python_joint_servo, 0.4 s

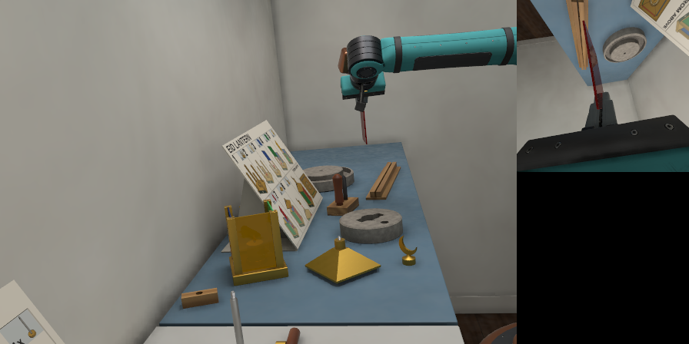R joints -28 -13 100 -55 90 86, 557 61 292, 41 -70 -58, 86 51 -1, 2. Camera -48 1392 445, 59 -78 -21, -81 -57 -13
arm.servo_j([-0.495, -0.224, 1.743, -0.952, 1.570, 1.498])
arm.gripper.move(0.002)

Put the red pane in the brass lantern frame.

arm.servo_j([-0.681, -0.248, 1.748, -0.930, 1.417, 1.374])
arm.gripper.move(0.000)
